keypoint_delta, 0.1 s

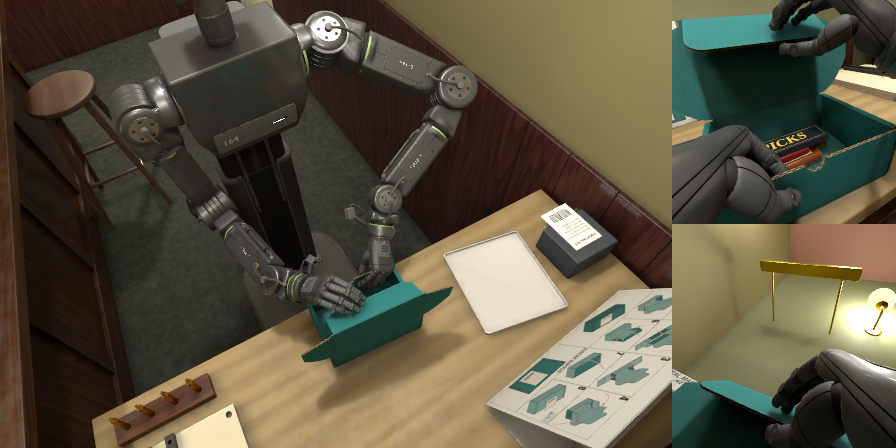R -36 783 377, 88 25 -41, 19 -96 -18, 15, tips 9 23 104, 17 50 105, 4 52 105, -12 61 105, -22 55 93. L -33 917 490, -51 82 -26, -36 8 93, 0, tips 13 -31 104, 16 -42 105, 4 -42 104, -10 -41 102, -22 -41 92. Base. Camera 1818, -8 81 58, 99 10 0

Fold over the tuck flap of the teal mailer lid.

R502514494497511502502492498t504497500i500506501m499507500r502500495l499507497 L501501501499498499499499499t502484494i500512494m500505497r501505497l500501500 B500500500
